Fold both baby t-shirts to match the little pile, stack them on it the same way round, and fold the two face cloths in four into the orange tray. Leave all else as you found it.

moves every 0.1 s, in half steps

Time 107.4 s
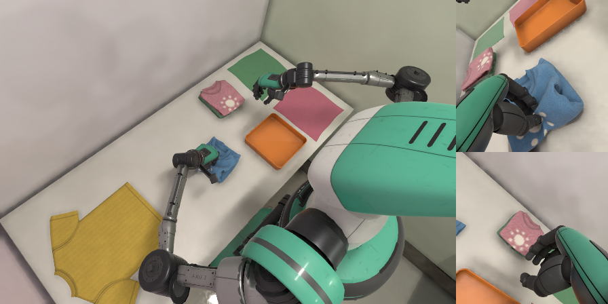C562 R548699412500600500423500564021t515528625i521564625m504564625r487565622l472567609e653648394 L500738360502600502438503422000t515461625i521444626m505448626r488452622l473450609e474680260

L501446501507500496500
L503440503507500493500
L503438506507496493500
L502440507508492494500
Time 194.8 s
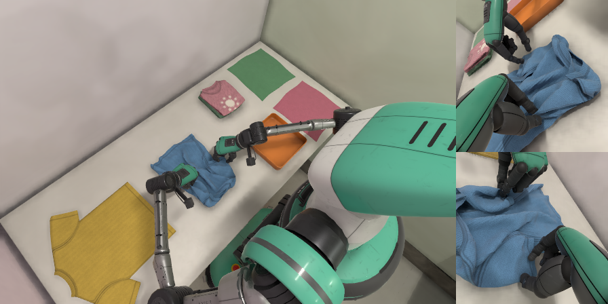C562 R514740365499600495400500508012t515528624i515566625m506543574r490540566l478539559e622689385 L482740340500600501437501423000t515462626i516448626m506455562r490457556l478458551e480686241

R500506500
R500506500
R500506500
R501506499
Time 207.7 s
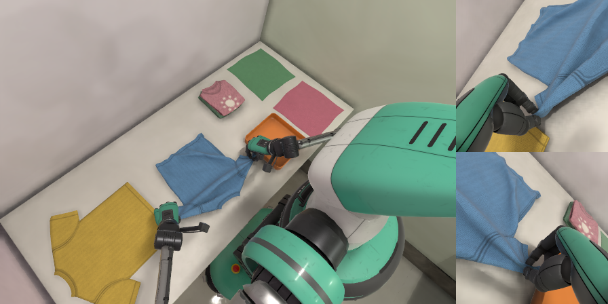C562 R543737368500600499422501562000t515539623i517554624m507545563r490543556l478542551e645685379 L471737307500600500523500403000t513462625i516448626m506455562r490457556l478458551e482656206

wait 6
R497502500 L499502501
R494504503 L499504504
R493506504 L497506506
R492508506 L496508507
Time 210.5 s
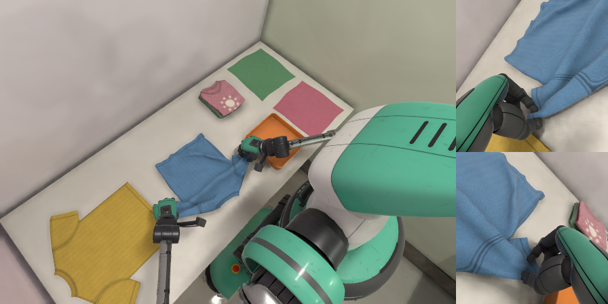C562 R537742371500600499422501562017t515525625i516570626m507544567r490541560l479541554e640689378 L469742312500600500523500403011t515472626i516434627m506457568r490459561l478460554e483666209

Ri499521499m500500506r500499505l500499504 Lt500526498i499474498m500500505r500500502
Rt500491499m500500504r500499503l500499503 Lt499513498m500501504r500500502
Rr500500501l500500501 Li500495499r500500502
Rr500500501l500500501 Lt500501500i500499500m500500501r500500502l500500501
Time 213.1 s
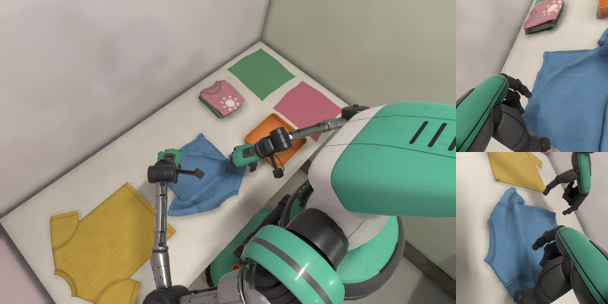C562 R528722347500600501401500489050t515503624i515591625m507543574r490540566l478539559e629687386 L471722349500600499497499400050t515498624i515409625m506457574r490460566l479461560e478683241

R475504471500466500500 L507504551501510501500
R474506469499466501500 L507504551501510501500
R475508471499466501500 L507506551500512500500
R475508471500466500500e461500506 L505508549500512500500
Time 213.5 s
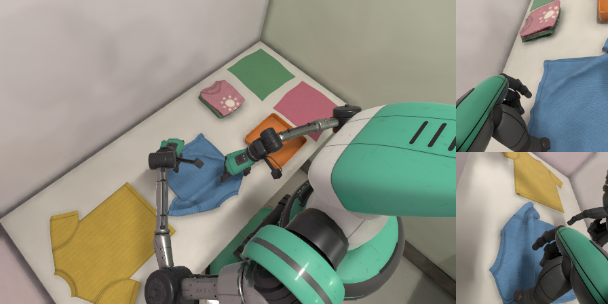C562 R523724340500600501406500465050t515503624i515591625m507543574r490540566l478539559e621688386 L472723359500600499489499401050t515498624i515409625m506457574r490460566l479461560e478685252

R474510472500468500500e459500508 L507512548500512500500
R475512474500468500500 L505512544501510501500
R477514475497468500500 L506514539503510500500
R478514476499466501500 L506514537503510500500
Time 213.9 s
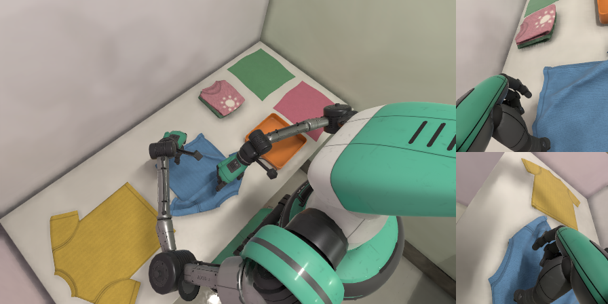C562 R518726335500600500417500444050t515503624i515591625m507543574r490540566l478539559e613688387 L473726368500600500481500402050t515498624i515409625m506457574r490460566l479461560e479686262

R483518481499466501500 L505518532500510500500
R486520483500466500500 L505520527500512500500
R490522487500468500500 L503522520501512501500
R491524492500470500500 L504524513501510501500
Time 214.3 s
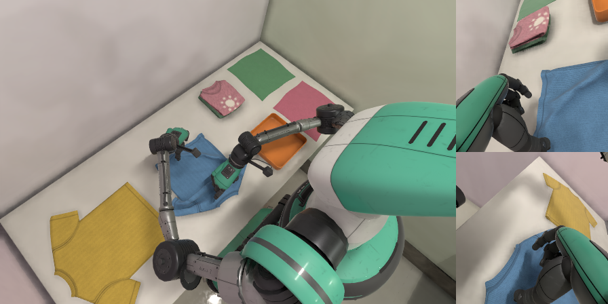C562 R515731332500600501433501426050t515503624i515591625m507543574r490540566l478539559e606688386 L473731374500600500473500404050t515498624i515409625m506457574r490460566l479461560e481686269

R496530496500480500500 L503534506500506500500
R499538496 L503542503
R500540497 L501544501
R500534500 L500538500
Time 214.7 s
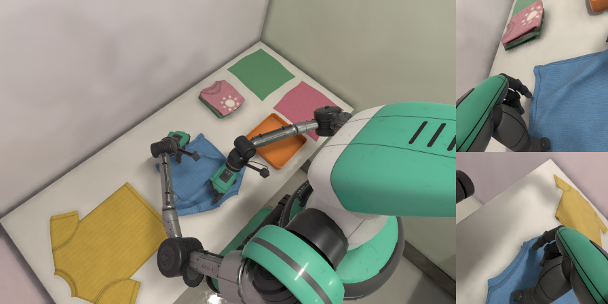C562 R515738331500600501437501422050t515503624i515591625m507543574r490540566l478539559e604690385 L474739374500600500472500404050t515498624i515409625m506457574r490460566l479461560e483687271

R499520501500500500500 L500522500
R500508500
L500500500
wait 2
R503500500500506500500 L503500497
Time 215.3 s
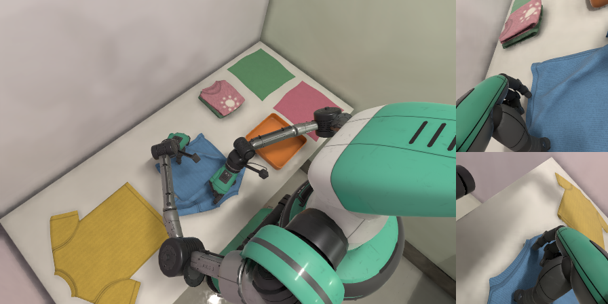C562 R514740331500600501438501422050t515503624i515591625m507543574r490540566l478539559e605690384 L474741374500600500472500404050t515498624i515409625m506457574r490460566l479461560e484688271

R503502500499510501500 L504502496
R501502499499512501500 L506502494
R501502499500514500500 L506502494
R503502497500514500500 L506500494
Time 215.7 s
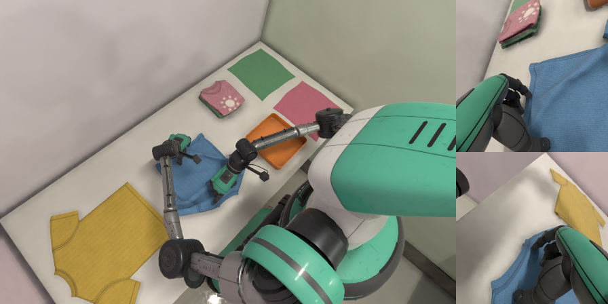C562 R515741331500600500431500427050t515503624i515591625m507543574r490540566l478539559e607691384 L475741373500600500472500404050t515498624i515409625m506457574r490460566l479461560e484689270

R504502499500514500500 L504502496
R503502500500514500500 L504502496
R501502499500512500500 L504502496
R500502497500508500500 L503500497
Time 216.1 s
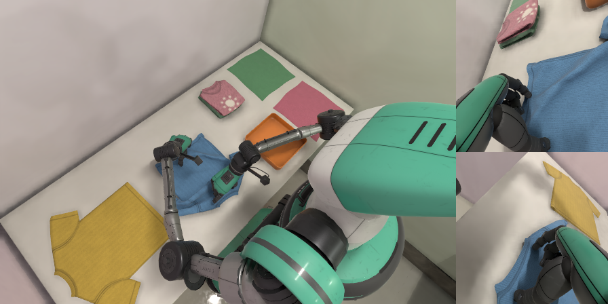C562 R515741331500600500425500434050t515503624i515591625m507543574r490540566l478539559e609692383 L475742372500600500472500404050t515498624i515409625m506457574r490460566l479461560e484689269

hold
hold
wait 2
R500502500 L500502500
R500504500 L500504500
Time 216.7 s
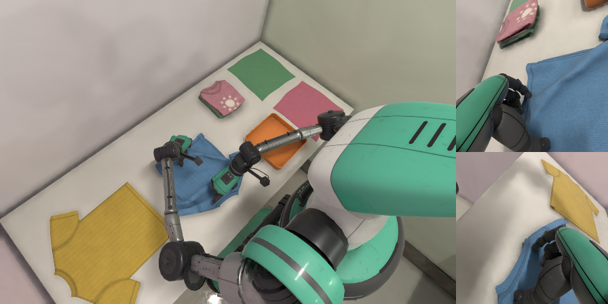C562 R515742331500600500424500435050t515503624i515591625m507543574r490540566l478539559e609692383 L476742372500600500472500404050t515498624i515409625m506457574r490460566l479461560e484689269

R500506500 L501504499
R500506500 L501504499
R501506501 L500504500
R501504501 L500504500
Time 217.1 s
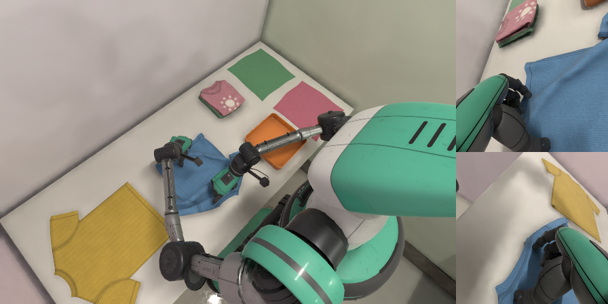C562 R515743331500600500424500435050t515503624i515591625m507543574r490540566l478539559e609693382 L476743372500600500472500404050t515498624i515409625m506457574r490460566l479461560e484689269

R500504500 L500504500
R500506500 L500504500
R501506499 L500506500
hold
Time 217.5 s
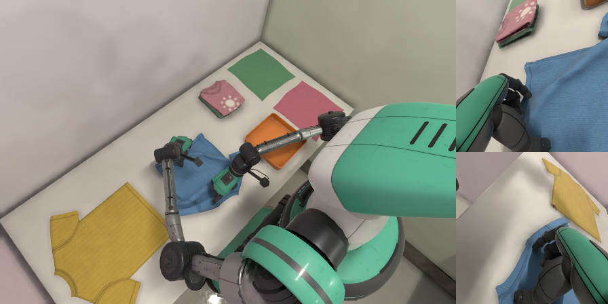C562 R515743330500600500424500435050t515502624i515591625m507543574r490540566l478539559e609693382 L476744372500600500472500404050t515498624i515409625m506457574r490460566l479461560e484689269

R500506500 Li500501500
Rt501501501 Lt500499500
Ri501500501 Lt500498501
R501506501
Rt501502500
Rt500501500
Rt500505500i500495500m500500499r500500499l501500499 L499504499
R503504500t500511500i500489500m500500497r500500497l501500497 L496504501i501500501
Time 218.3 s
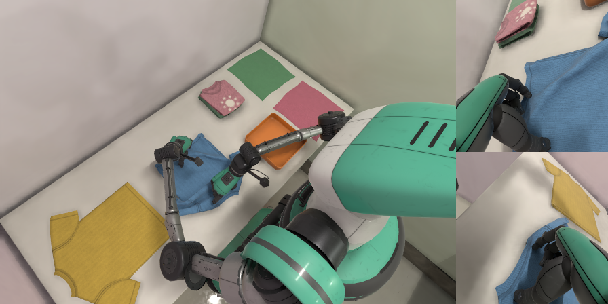C562 R515743331499600500424500435049t515502624i515590626m507543574r490540566l478539559e609693382 L476743372500600500472500404049t515498625i515410625m506457574r490460566l479461560e484689269

R503504500500498500500t501513500i501487500 L493504504
R501504499500496500500m500500497r500500497 L492504506t499498500
R501504499t501508499i501493499m500500497r500500497l500500498 L490504507t500498500i500504500
R501504499499496499500i500495499m500500497l500500498 L487504510t500493500i500509500m500500498r500500498l500499498
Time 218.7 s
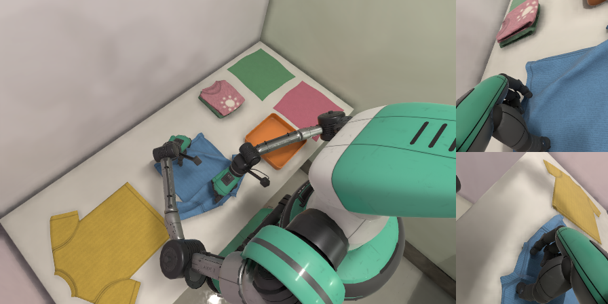C562 R515743330499600500425499434032t515514624i516578626m507543570r490540562l479539556e609693382 L474743373500600500472500404048t515497625i516410626m506457574r490460566l479461560e484689270

R504504499499496499500t500504500m500500497r500500497l500500498 L487504510t500488500i500514500m500500497r500500497l501500497
R504504499500496500500m500501498r500501499l500501499 L487504510t500488500i500512500m500500497l501499497
R503502497501496499500m500501500 L487504510i500508499m500500497r500500497l501499497
R503504497501496499500m500500502r500501501l500500501 L489504509t500494499i500506499m500500497r500500497
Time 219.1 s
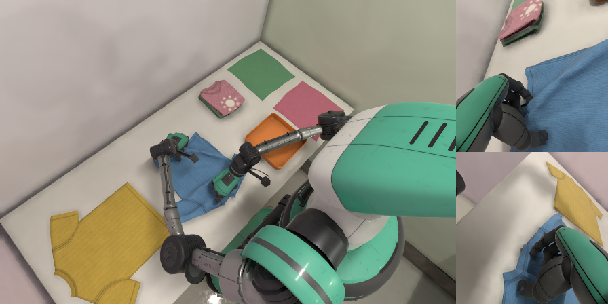C562 R516743330500600500427500432028t515517624i515575625m507544567r490540560l479540554e609692383 L472743376500600500472500404031t516486625i516423626m506457571r490460562l479460556e484688273

R503504497499496499500m500500503r500500502l500499502 L487504510m500500497l500500498
R504504499499496499500m500500503r500500503l500499503 L487502510m500500497r500499498l500500498
R503504497500496500500m500500503 L487502510i499501500m500500499r500499499l500500499
R503504497500496500500r500500502 L489502509m500500501r500499501l500500501
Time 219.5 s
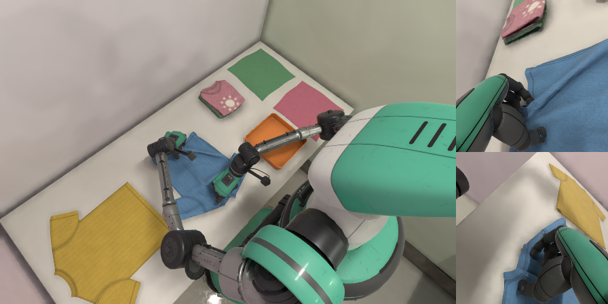C562 R516743330500600500429500430027t515517624i515575625m507544571r490541563l478539557e608692383 L470743377500600500472500404025t516482624i516427625m506456567r490459560l479460554e484687276

Rl501500501 L490502507m500500502r500500502
Rm500500501 L492502506m500500503r500500503l500501503
R501504499500498500500r500500501
Lm500500502r500501502
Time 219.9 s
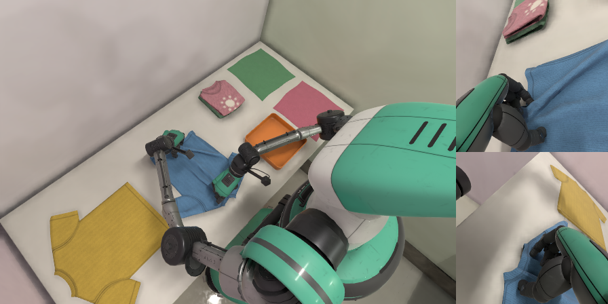C562 R516743329500600500430500429027t515517624i515575625m507544572r490540564l479539558e608692383 L468743379500600500472500404025t516482624i515427625m506457570r490459562l478461557e484686278

Lm500500502l500500501
Rl500500501 Lr500500502
Rm500500501
Rt501499500i500502501 Lt499502501i500497501m500500501l501500501
Rt500493500i499508501r500500501 Lt499512502i499487502m500500501r500500501
Rt501487501i500514501m500500501 Lt499522501i499475501m500500502l500500501
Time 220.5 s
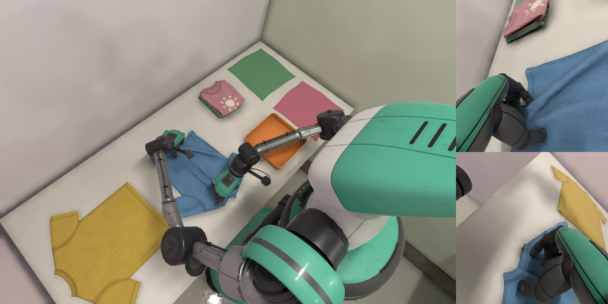C562 R516743329500600500430500428029t515516624i515576625m507544573r490540565l479539559e608692383 L468743379500600500472500404029t515485625i515424626m506457573r490459565l479461558e484686278

Rt500486500i500516500l500500501 L500504500t500520500i500474499r500501501l500500501
R501504501t500488499i500514499 Lt500519498i501479497
Rt500491499i500509499 Lt501514497i502487497
Ri500506499 Lt500511497i501491497
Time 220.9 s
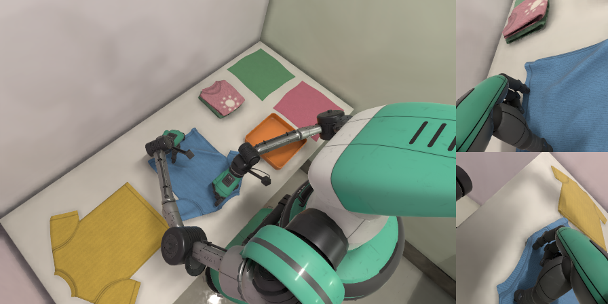C562 R517743329500600500430500428052t515501624i515593625m507544574r490540566l479539560e608692383 L468744379500600500472500404067t515509624i515396624m506457574r490460566l479461559e485686278

Rt501496500 Lt501507498
L500500500t500494502i500503501
Rt501499500i501501500 Lt500483504i500511503m500500498r500499498l500500498
R500504500i501500500 L500502500t500475505i500519504m500500497r500500497
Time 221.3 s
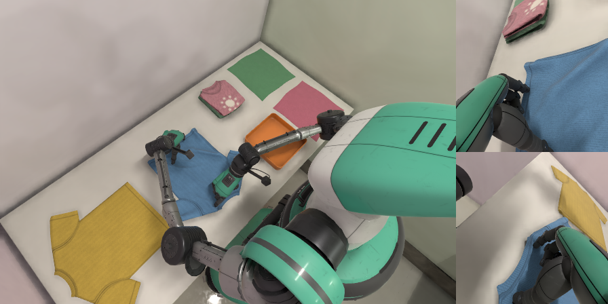C562 R517743329500600500430500428056t515499624i515595625m507544574r490540566l479539560e608692383 L468744379500600500472500404066t515509624i516398625m506457574r490460566l479461559e485686278

Rt500504501i500495501l500500499 L500504500t500477503i500518504m500500497l501500497
Rt500509501i500490501m500500497r500500497l500500497 Lt500490501i500506501m500500497r500500497
L499508499t500500499i500496499m500500497r500500497l501499498
Rt500508501i500492501m500500497l501500497 L499506499t500506499i500493499m500500497l500500498
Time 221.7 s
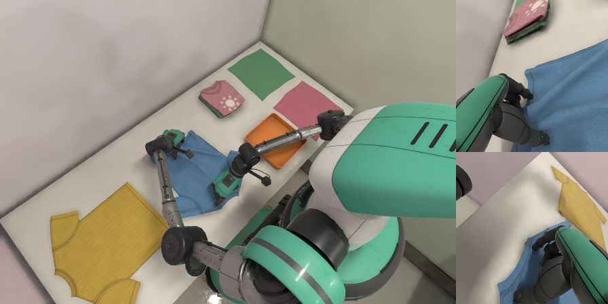C562 R517743329500600500430500429048t515504625i515589626m507544572r490540564l478539557e608692383 L468743379500600500472500404043t515492627i515411628m506457570r491460562l479461556e485686278

R501504501t500505500m500500497r500500497l501501498 Lt500506499i500493499m500500497r500500497l500500498
R501504501t500503500i500498500m500500497l501501498 Lt500505499i500495499m500500497r499499498l500499498
Rt501501500i501500500m500500497l500501498 Lt500504499i500497499m500499499l500499499
Rm500500499r499501499l500500499 L501502499t500504499i500497499m500500501r499499501l500500501
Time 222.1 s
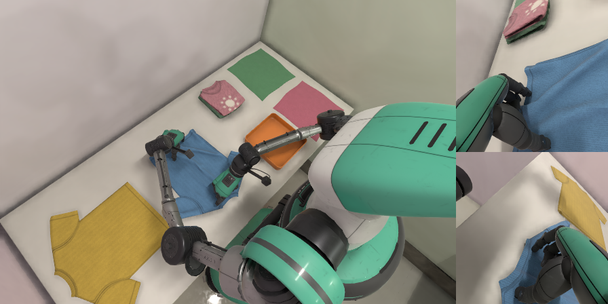C562 R517743329500600500430500429044t515507625i515587626m507544568r490540561l479540555e608692383 L468743379500600500472500404052t515498626i515405627m506456566r490459559l479459553e484686278

Rt500499500m500500501r499501501l500500501 Lt500504499i500496499m500500503r500500502l500501502
R500502500m500500502r500500502l500499502 Li500495499m500500504r500500503l500501503
Ri500501500m500500503l500499502 L499504499r500500503
Rt500499500r500500502l500499502 Lt500501500i500496499m500500503l501500502
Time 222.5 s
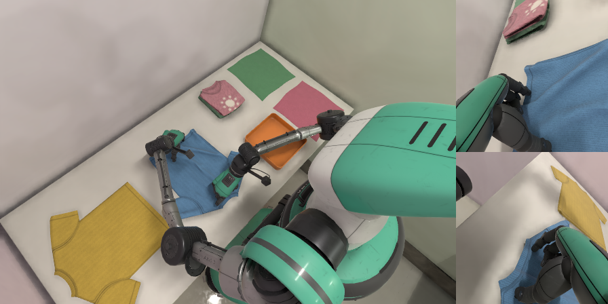C562 R517743329500600500430500429044t515506625i515587626m507544570r490541562l479540556e608692383 L468743379500600500472500404057t515501625i515402626m506456570r490459562l478461556e484686278

R501504501m500500502 L500502500t500501500r500500502
Rt500498500r500500502 Ll501500501
Rm500500501 Lm500500501l500500501
Rm500500501l501500501 Lr500500501
hold
Lt500501500
R500496500t500498500i500502500m500500501 L500494500t500502500i500499500
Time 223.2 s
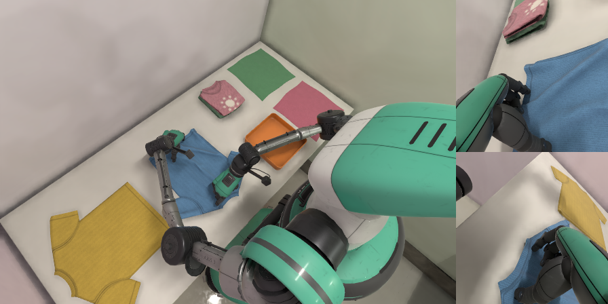C562 R517743329500600500430500429046t515505625i515587626m507544572r490541565l479539558e608692383 L468743379500600500472500404059t515502625i515400625m506456573r490459565l479460558e485686278

R500480500t500492500i500509500r500500501l500500501 L500480500t500505499i500497499m500500501r500500501l500500501
R500460500t500485499i500515499m500500501 L500462500t500508499i500495499
R501444501t500485498i500515498m500500501 L499448499t500508498i500495498m500500502
R504446504499504499500 L500448497500498500500m500500501
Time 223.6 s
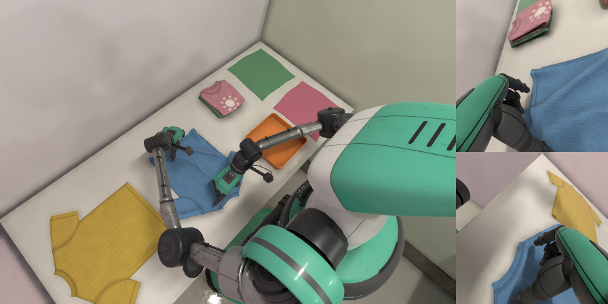C562 R517735330500600500430500429069t515490624i515603624m507543574r490541566l479539559e608691384 L468736378500600500472500404069t515510623i515396624m506457574r490459566l478461559e483685277

R506458508496510499500 L499460496501492499500
R506472514496518499500 L498474493500486497500
R509480522496526499500 L496484487500482494500
R512484531494530497500 L493488482498478493500
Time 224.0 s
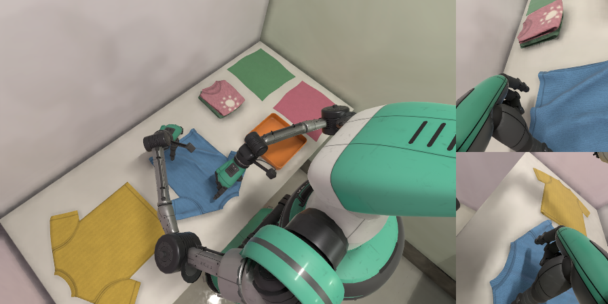C562 R518729333501600497420499440072t515488623i515605624m507543574r490541566l479539559e611689386 L467730377502600500482501402071t515512623i515395623m506457574r490459566l478461559e481685273

R513488541494532497500 L490490476500476492500
R514488546494532497500 L491490472501476493500
R515490553494532497500 L488492469500476494500
R514490558494532497500 L487494468498478493500
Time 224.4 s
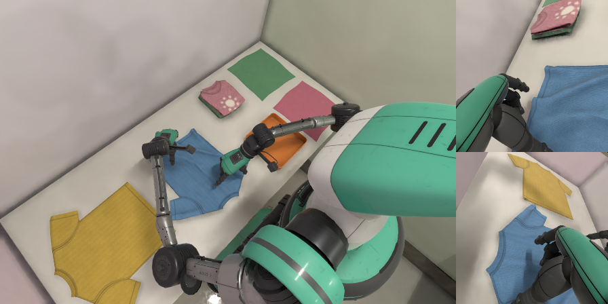C562 R521727343502600492409498459072t515488623i515605624m507543574r490541566l479539559e619687388 L466729371507600501499501400071t515512623i515395623m506457574r490459566l478461559e481686266

R511492561494532497500 L485494466498478493500
R510492562494532497500 L487494465501476493500
R507494562493532499500 L487496465501476493500
R504494559493532499500 L488496466498476493500
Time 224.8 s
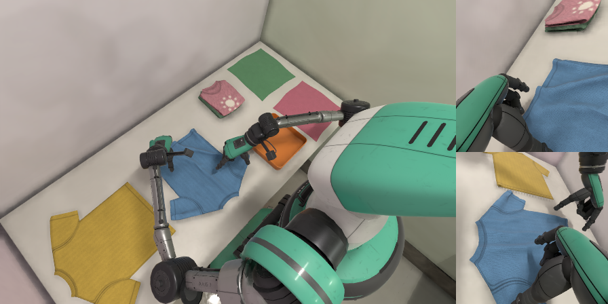C562 R522725355501599487402498481072t515488623i515605624m507543574r490541566l479539559e626684389 L463728364512599504516502401071t515512623i515395623m506457574r490459566l478461559e480687258

R500496555494532497500 L490498468498476493500
R494498550494532497500 L490498470500476494500
R489500545494532497500 L490498473500478494500
R482500539496532499500 L493498476500478494500
